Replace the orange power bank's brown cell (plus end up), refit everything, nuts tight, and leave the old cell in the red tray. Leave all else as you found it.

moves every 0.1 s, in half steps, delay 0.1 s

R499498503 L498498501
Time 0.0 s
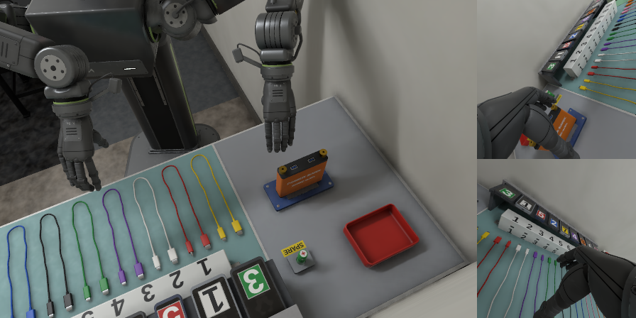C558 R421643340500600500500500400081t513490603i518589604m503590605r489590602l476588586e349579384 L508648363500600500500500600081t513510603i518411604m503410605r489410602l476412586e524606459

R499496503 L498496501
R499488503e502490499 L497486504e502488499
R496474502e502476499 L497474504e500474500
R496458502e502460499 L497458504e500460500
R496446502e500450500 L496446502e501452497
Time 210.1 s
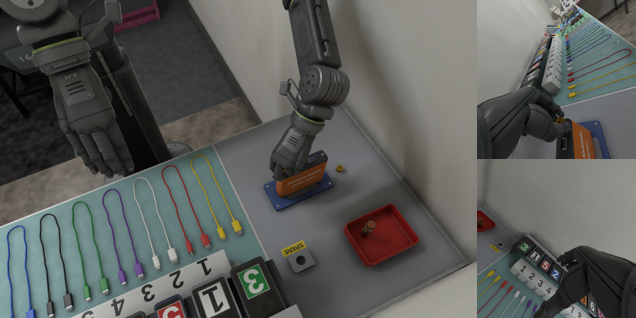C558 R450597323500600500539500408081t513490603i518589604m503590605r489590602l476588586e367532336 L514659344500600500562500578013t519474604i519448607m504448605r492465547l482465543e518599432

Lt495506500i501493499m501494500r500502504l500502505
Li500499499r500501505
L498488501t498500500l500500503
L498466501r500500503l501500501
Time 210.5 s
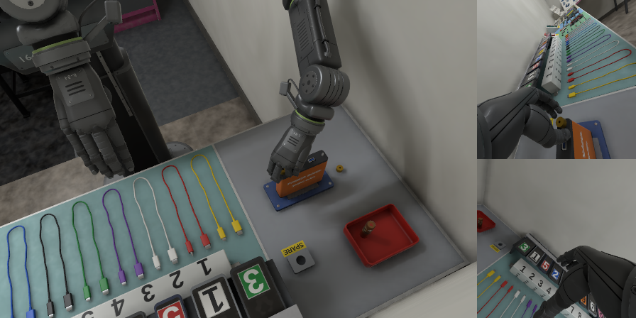C558 R450597323500600500539500408081t513490603i518589604m503590605r489590602l476588586e367532336 L514659344500600500562500578028t514481604i520441605m505441605r492466552l482467548e518600432

L504450503500498500500l501500501
L513446507502494499500t499500500r500500502l500500501
L522456511500486500500i500499500
L527472513500474500500l500500501
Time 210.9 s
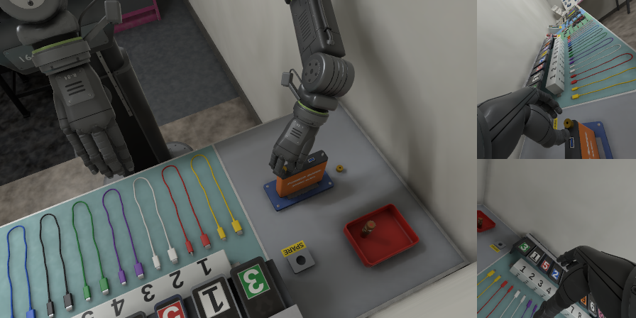C558 R450597323500600500539500408081t513490603i518589604m503590605r489590602l476588586e367532336 L515652344500600500561500579027t513481604i519441605m505441605r492466555l482467549e518598433

L533488517500464500500
L540498520500458500500
L547504521500456500500
L549506522499456498500
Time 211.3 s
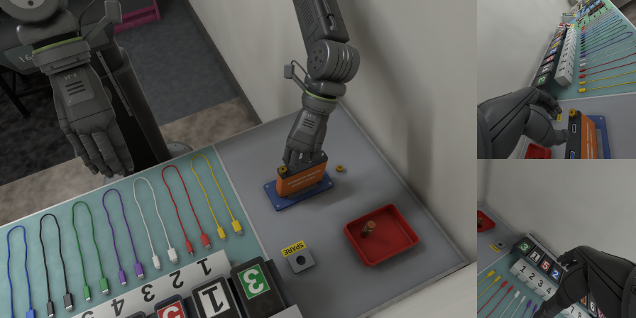C558 R450597323500600500539500408081t513490603i518589604m503590605r489590602l476588586e367532336 L521650347500600500544500590028t513481604i519440605m505441605r492466556l482467550e518595437

L552506523499456498500
L550506524499456498500
L550506524499456498500
L550506524500456500500
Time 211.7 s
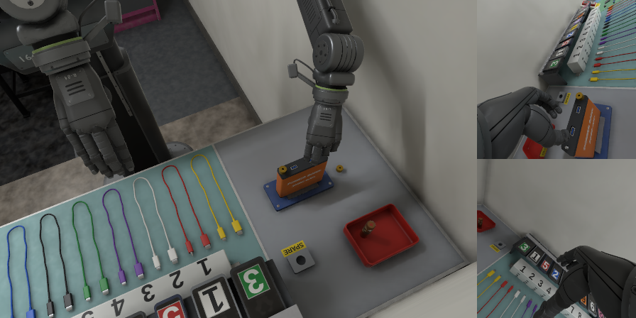C558 R450597323500600500539500408081t513490603i518589604m503590605r489590602l476588586e367532336 L530651350500600500520500598028t513481604i519440605m505441605r492466556l482467550e517593442

L550506524500456500500
L549506522500456500500
L547510521499458498500
L544520520499460498500
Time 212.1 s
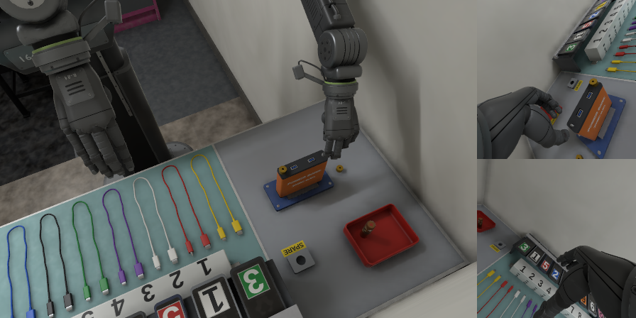C558 R450597323500600500539500408081t513490603i518589604m503590605r489590602l476588586e367532336 L539653354500600500495500600028t513481604i519440605m505441605r492466556l482467550e517592446

L541542519499464498500
L539576519499468498500
L533602517500472500500
L531618516500474500500
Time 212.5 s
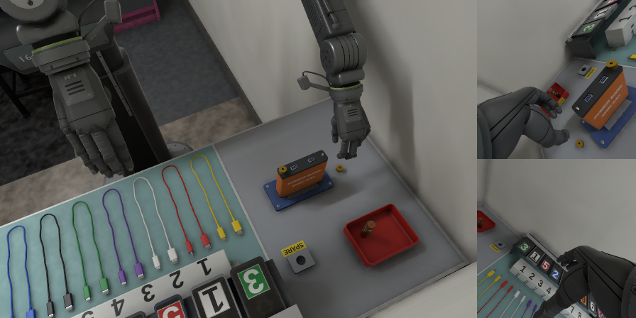C558 R450597323500600500539500408081t513490603i518589604m503590605r489590602l476588586e367532336 L547661357500600500474500597028t513481604i519440605m505441605r492466556l482467550e516593446

L526612516502476499500
L520592512501480497500
L511564508
L505534504499494498500
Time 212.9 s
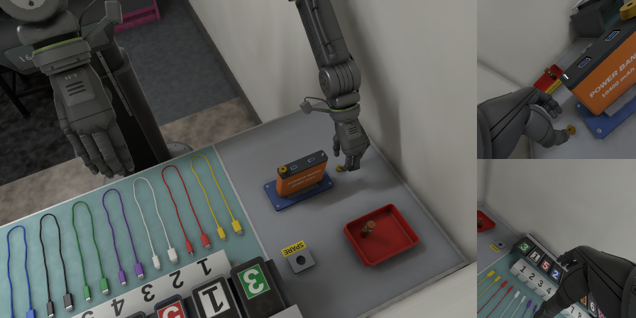C558 R450597323500600500539500408081t513490603i518589604m503590605r489590602l476588586e367532336 L551679359500600501462499592028t513481604i519440605m505441605r492466556l482467550e517599441

hold
hold
hold
hold
hold
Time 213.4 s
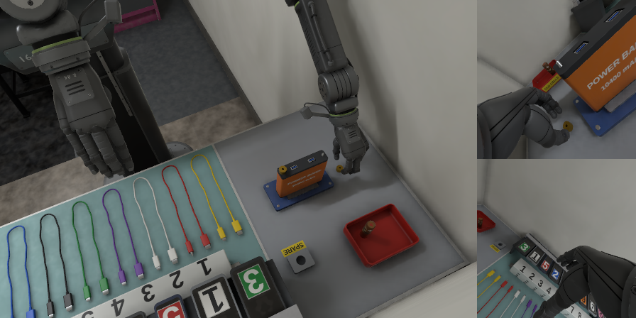C558 R450597323500600500539500408081t513490603i518589604m503590605r489590602l476588586e367532336 L552682359500600500460500592028t513481604i519440605m505441605r492466556l482467550e517601440

hold
L498514501e501502488
L499528503t500497500i500502500m500503500
L499534503t500495500i500504500m500505500
L499530503t500495500m500505500
L497518504t500495500i500504500m500505500
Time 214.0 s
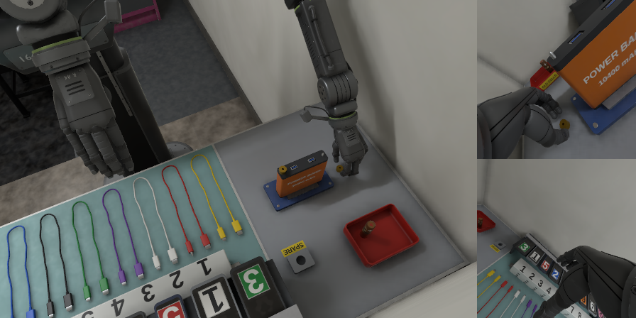C558 R450597323500600500539500408081t513490603i518589604m503590605r489590602l476588586e367532336 L552686359500600500460500592024t513479604i519442605m505443605r492466556l482467550e517602438

L496508502t500496500i500504500m500505500
Lt500496500i500504500m500505500
Lt500496500i500504500m500505500
Lt500496500i500504500m500505500
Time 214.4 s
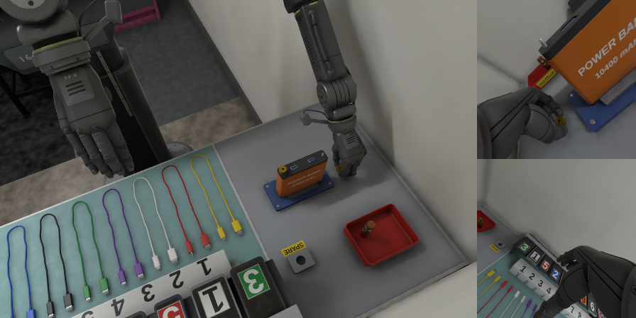C558 R450597323500600500539500408081t513490603i518589604m503590605r489590602l476588586e367532336 L552688360500600500460500592013t513474605i519447605m505449605r492466556l482467550e517603437

Lt500501500i500504500m500500499
Lt500495499i500501500m500502499
Lt501489496i500503498m500504497r500500498l500500499
Lt501484495i499504498m500506498l500500498
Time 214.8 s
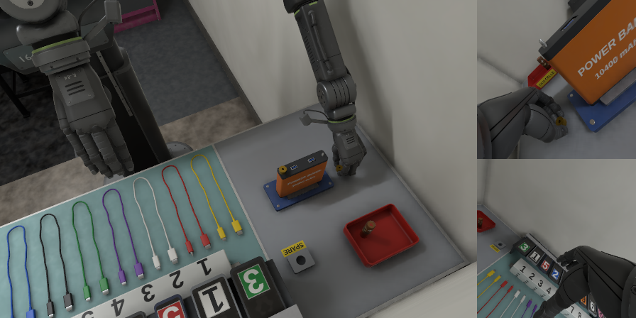C558 R450597323500600500539500408081t513490603i518589604m503590605r489590602l476588586e367532336 L552688360500600500460500592012t513474605i520449606m505450605r492466556l482467550e517603437

Lt501489496i499504498r500500497l501500498
L496486502i499505499l501500498
L496466500r500500498l501500498
L493442499500498500500t500490497r500500498
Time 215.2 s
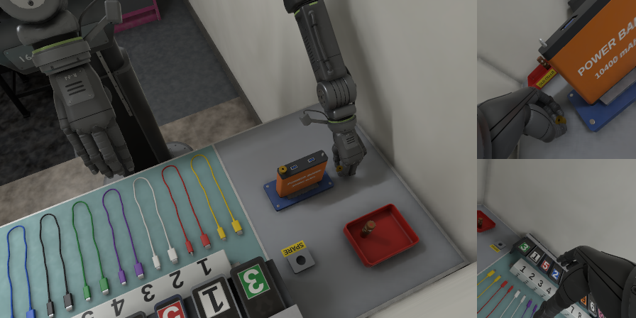C558 R450597323500600500539500408081t513490603i518589604m503590605r489590602l476588586e367532336 L552688360500600500460500592009t513471604i520448605m506451605r492466553l483467548e517603437

L489424497500494500500
L481404494500488500500r499500498l500500498
L469388491500480500500
L460376487500472500500t501488496i499506498m499507497r500500498l500500498
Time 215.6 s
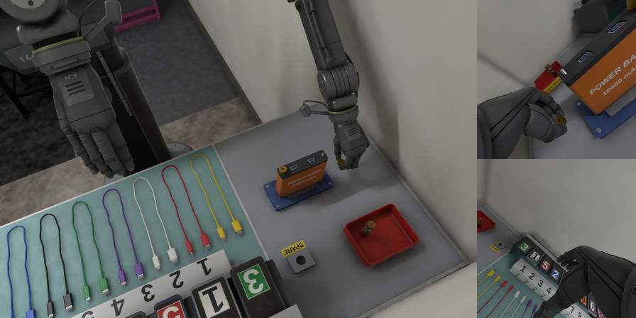C558 R450597323500600500539500408081t513490603i518589604m503590605r489590602l476588586e367532336 L551677359500600500458500591009t513472604i520449605m506451605r492466551l483467546e517598442

L454374485500468500500t501486496i499507498r500499498l500499498
L451394482500466500500t501485495i499507497m499508496
L448430482500464500500
L451470482499466498500r500499499l500499499
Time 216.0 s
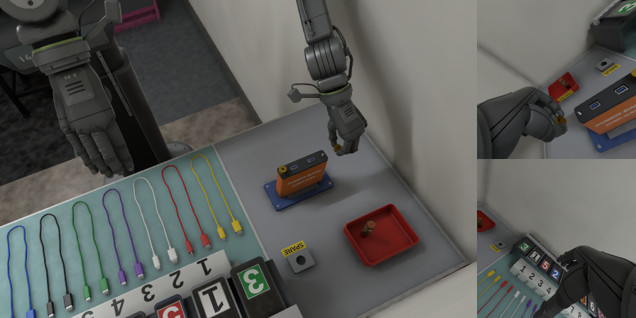C558 R450597323500600500539500408081t513490603i518589604m503590605r489590602l476588586e367532336 L544658357500600500443500582008t513471604i520449605m505451605r492466549l482466544e516592447

L459502485499472498500m500507497
L470514489500480500500
hold
Lt500491497i499505499m500505498r499499499
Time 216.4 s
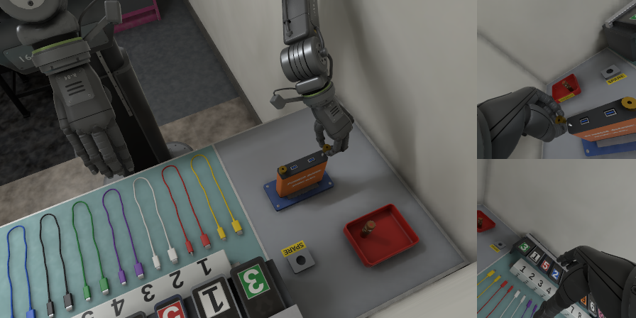C558 R450597323500600500539500408081t513490603i518589604m503590605r489590602l476588586e367532336 L538655354501600500430500572008t513471604i520449605m505451605r492465548l482465543e517593445

hold
hold
Lt500490497
hold
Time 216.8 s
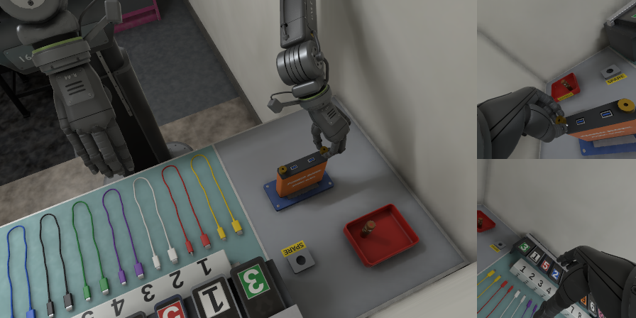C558 R450597323500600500539500408081t513490603i518589604m503590605r489590602l476588586e367532336 L537656354500600501429500570009t513471604i520449605m505451605r491464547l482465543e517594444

hold
L497504504
L497510504
L497514504
L497512504
L496508502
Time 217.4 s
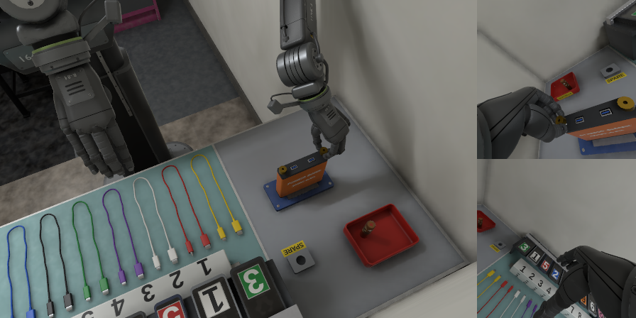C558 R450597323500600500539500408081t513490603i518589604m503590605r489590602l476588586e367532336 L537658354500600501429500570009t513472604i520449605m505451605r491464547l482465543e517594444

L496504502
hold
hold
L496500502500542500500
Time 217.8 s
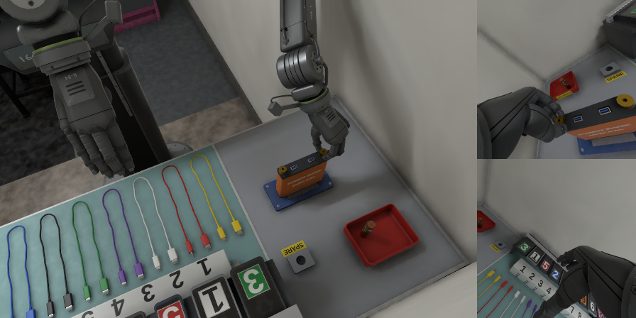C558 R450597323500600500539500408081t513490603i518589604m503590605r489590602l476588586e367532336 L537659354500600500429500570009t513471604i520449605m505451605r491464547l482465543e517594444

L496500502501584502500
L496500502500612500500t500489496i498506498m500506497
L499498503498618501500t500488496i498507497m500508496
L498498501497620499500t500488496i498508497m500509496
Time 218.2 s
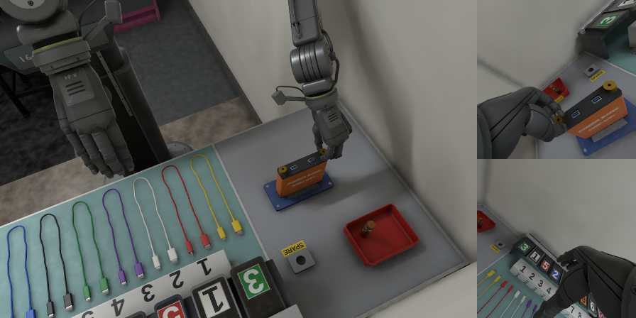C558 R450597323500600500539500408081t513490603i518589604m503590605r489590602l476588586e367532336 L537659354499600502458498591008t513470604i520449605m505450606r491464547l482465543e517593446

L498498501497626499500
L497498499496632502500
L496498500496638502500e508538410
L494496501496622505500t500493498i499505499m500505499
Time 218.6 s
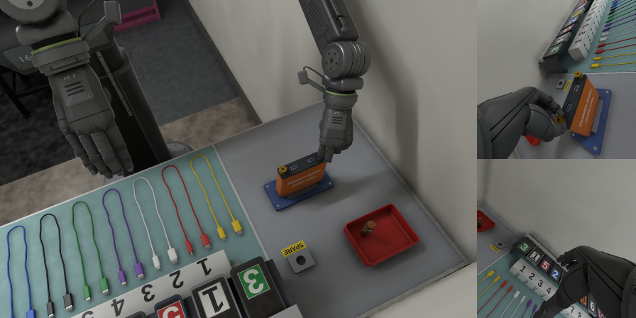C558 R450597323500600500539500408081t513490603i518589604m503590605r489590602l476588586e367532336 L537659354501600503526497597008t514470604i520448605m505450605r491464547l482465543e517596441

L494494501497582504500t500499500i500501500m500501500
Lt500501500i500499500m500499500
Li500498500m500498500
L491498500t500501500i500497500m500497500
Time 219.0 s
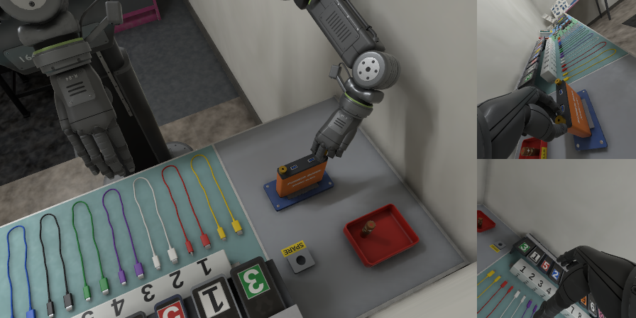C558 R450597323500600500539500408081t513490603i518589604m503590605r489590602l476588586e367532336 L537659354500600500571500570010t514472605i520448605m505450606r491464547l482465543e518600430

L487500493t500502500i500496500m500497500
L487502484500496500500t500506499i500495500m500493499r500500501l500501502
L495500478500490500500t500506499i500497500m500495499r500502505l500502504
L498500474500484500500m500496500r500501504l500501503
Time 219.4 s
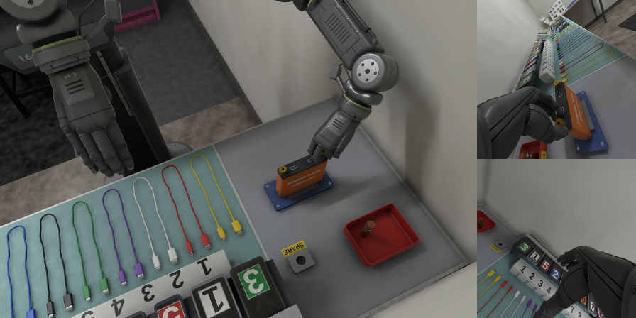C558 R450597323500600500539500408081t513490603i518589604m503590605r489590602l476588586e367532336 L536659353500600501572499569020t513477605i520444605m505446605r491464547l482465543e518600429

L497498472499482498500t499501499l501502503
L490498476499480498500t499498499r501502503l501500504
L484498481499480498500t499496500r501502503
L479496490500478500500t500494500
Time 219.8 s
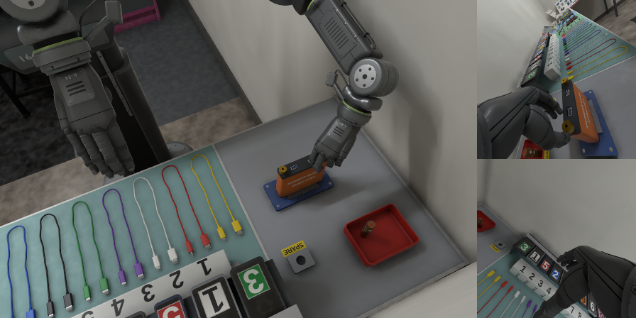C558 R450597323500600500539500408081t513490603i518589604m503590605r489590602l476588586e367532336 L536659349500600501566499575030t512485604i520443605m505442605r491466552l482468547e518601427

L477496498500478500500t502492500
L477498507500478500500t504491500r500499501
L479498515500480500500t507492500
L485500523500480500500t509494500
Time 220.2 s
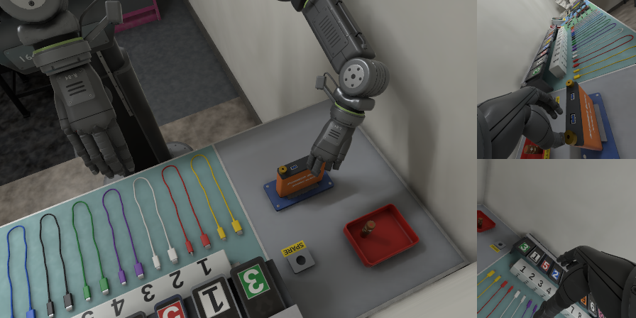C558 R450597323500600500539500408081t513490603i518589604m503590605r489590602l476588586e367532336 L534659347501600501556499583025t506480604i520443605m505442605r492467554l482467550e518600431

L497500529498478501500t509499500r499499501
L509500527498478501500t507504501
L520500521500478500500t504506501
L523500511500480500500t501507502
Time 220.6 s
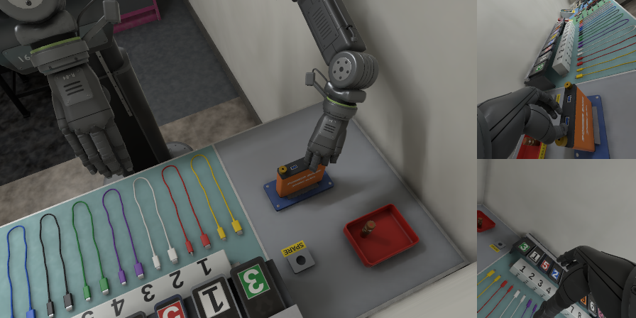C558 R450597323500600500539500408081t513490603i518589604m503590605r489590602l476588586e367532336 L532659350500600500546500589017t516472603i520443605m505442605r492466555l482467550e518598436

L524498499500480500500t498507501
L521498489500480500500t496505501
L518496482499478498500t493504500
L511498477499478498500t492501500
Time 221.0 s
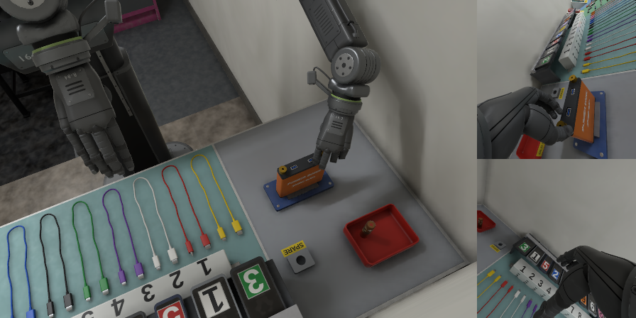C558 R450597323500600500539500408081t513490603i518589604m503590605r489590602l476588586e367532336 L536659351500600501535499594026t520481605i520443605m505442605r491466555l482467550e518597437

L501498475499480498500t491497500
L491498478500480500500t494494499
L482498482500480500500t496491499
L478496491500478500500t500492499
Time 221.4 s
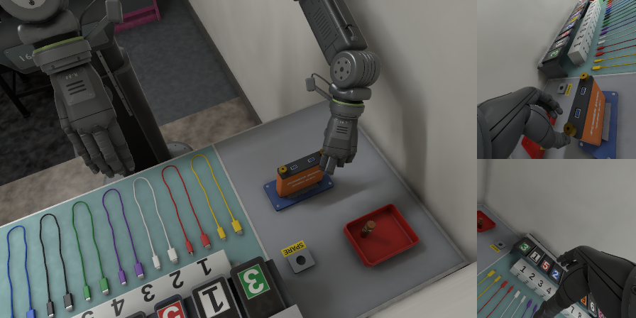C558 R450597323500600500539500408081t513490603i518589604m503590605r489590602l476588586e367532336 L538659348500600501524499597030t509484605i520443605m505442605r491466555l482467550e518598436

L476496501499480498500t503493499
L477496512499480498500t506494500
L481498521500480500500t509497500
L489498526500478500500t509502501
